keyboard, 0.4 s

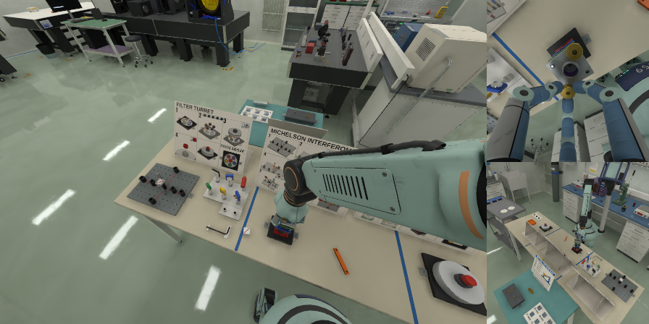R 132 526 191, 1 100 0, 9 0 -100, 17, tips 0 -16 146, 14 8 147, -14 8 146. Base. Camera 699, 0 78 63, 100 0 0

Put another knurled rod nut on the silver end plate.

> f9 x15
